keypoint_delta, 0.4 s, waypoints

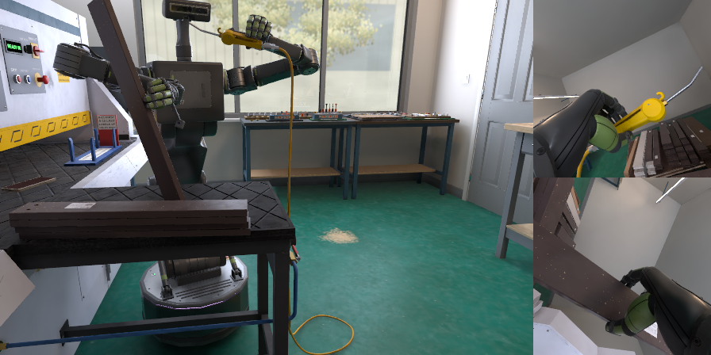R -338 54 959, -59 17 -79, 76 -21 -61, 71, tips 16 4 125, 24 90 126, 6 90 125, -10 43 56, -22 42 51. L -52 -131 1133, -14 58 -80, -16 79 59, 22, tips 15 -27 124, 22 -64 125, 4 -64 124, -12 -63 121, -27 -64 109. Base. Camera 359, 0 26 97, 100 0 0

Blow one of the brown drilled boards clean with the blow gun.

R553529539529433460524459499t500535495i499483499m500482497r500499500l501500500 L497500498494487493489510510t508471490i498518493m500504498r500502499l500500500 B500500500
